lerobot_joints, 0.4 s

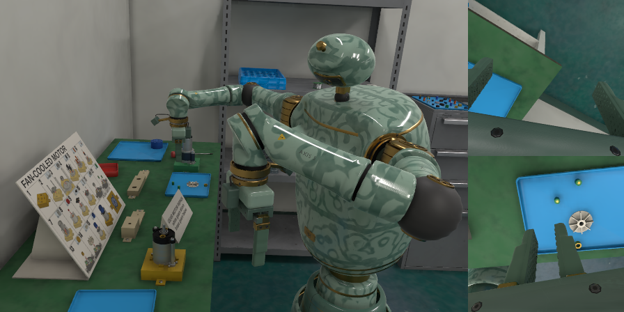R joints 105 90 -95 101 -124 107 -10, 416 -526 141, 0 0 -100, -21 -98 0, 20. L joints 116 58 -86 108 148 -128 98, 480 287 269, 0 0 -100, 0 100 0, 110. Torso joints 234. Base. Camera 749 907 672, -34 -88 -33, -94 34 5
{"right_j1.pos": 105.0, "right_j2.pos": 89.7, "right_j3.pos": -94.6, "right_j4.pos": 101.0, "right_j5.pos": -124.1, "right_j6.pos": 106.6, "right_j7.pos": -10.3, "right_grip.pos": 19, "left_j1.pos": 116.3, "left_j2.pos": 57.6, "left_j3.pos": -86.0, "left_j4.pos": 107.8, "left_j5.pos": 148.0, "left_j6.pos": -128.4, "left_j7.pos": 97.8, "left_grip.pos": 100, "t1.pos": 234.3, "forward.pos": 0.0, "left.pos": 0.0, "turn_left.pos": 0.0}

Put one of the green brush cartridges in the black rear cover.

{"right_j1.pos": 96.0, "right_j2.pos": 88.8, "right_j3.pos": -99.7, "right_j4.pos": 96.5, "right_j5.pos": -118.0, "right_j6.pos": 88.3, "right_j7.pos": -5.9, "right_grip.pos": 19, "left_j1.pos": 116.3, "left_j2.pos": 57.6, "left_j3.pos": -86.0, "left_j4.pos": 107.8, "left_j5.pos": 148.0, "left_j6.pos": -128.4, "left_j7.pos": 97.9, "left_grip.pos": 100, "t1.pos": 234.3, "forward.pos": 0.0, "left.pos": 0.0, "turn_left.pos": 0.0}
